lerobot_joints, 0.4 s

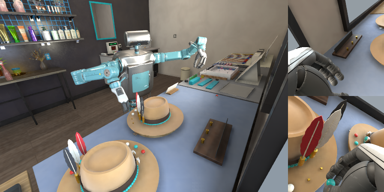R joints 102 74 -78 105 80 -79 44, 528 -379 925, -21 14 -97, 96 -16 -23, 9, tips 17 33 124, 25 57 126, 7 57 125. L joints 104 61 -61 93 104 -76 22, 561 262 1062, -14 -40 -91, -94 34 -1, 25, tips 15 -27 124, 24 -66 126, 6 -67 125. Torso joints 187. Base. Camera 1140 -666 1320, -74 52 -44, 60 80 -6
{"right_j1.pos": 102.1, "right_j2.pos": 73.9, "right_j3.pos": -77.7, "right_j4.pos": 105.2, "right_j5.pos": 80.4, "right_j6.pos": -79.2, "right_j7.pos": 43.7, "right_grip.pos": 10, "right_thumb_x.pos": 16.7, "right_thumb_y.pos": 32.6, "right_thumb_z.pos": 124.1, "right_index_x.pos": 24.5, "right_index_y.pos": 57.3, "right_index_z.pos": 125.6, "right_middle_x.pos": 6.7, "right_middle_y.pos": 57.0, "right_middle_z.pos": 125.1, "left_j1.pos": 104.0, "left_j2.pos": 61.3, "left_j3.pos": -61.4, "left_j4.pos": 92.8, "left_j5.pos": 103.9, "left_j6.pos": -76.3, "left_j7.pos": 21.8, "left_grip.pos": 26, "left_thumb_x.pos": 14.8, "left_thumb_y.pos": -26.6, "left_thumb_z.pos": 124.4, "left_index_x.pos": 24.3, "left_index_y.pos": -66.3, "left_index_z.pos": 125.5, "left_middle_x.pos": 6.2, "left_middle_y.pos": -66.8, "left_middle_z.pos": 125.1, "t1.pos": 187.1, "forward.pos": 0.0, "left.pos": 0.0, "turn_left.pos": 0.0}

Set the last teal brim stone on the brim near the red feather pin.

{"right_j1.pos": 99.5, "right_j2.pos": 73.8, "right_j3.pos": -79.6, "right_j4.pos": 113.5, "right_j5.pos": 68.2, "right_j6.pos": -78.3, "right_j7.pos": 60.3, "right_grip.pos": 0, "right_thumb_x.pos": 18.5, "right_thumb_y.pos": 45.9, "right_thumb_z.pos": 120.0, "right_index_x.pos": 22.6, "right_index_y.pos": 49.5, "right_index_z.pos": 122.8, "right_middle_x.pos": 6.2, "right_middle_y.pos": 50.8, "right_middle_z.pos": 122.4, "left_j1.pos": 104.0, "left_j2.pos": 61.3, "left_j3.pos": -61.4, "left_j4.pos": 92.8, "left_j5.pos": 103.9, "left_j6.pos": -76.3, "left_j7.pos": 21.8, "left_grip.pos": 26, "left_thumb_x.pos": 14.8, "left_thumb_y.pos": -26.4, "left_thumb_z.pos": 124.5, "left_index_x.pos": 25.0, "left_index_y.pos": -66.0, "left_index_z.pos": 125.8, "left_middle_x.pos": 6.2, "left_middle_y.pos": -66.9, "left_middle_z.pos": 125.1, "t1.pos": 187.1, "forward.pos": -0.1, "left.pos": 0.2, "turn_left.pos": 0.0}
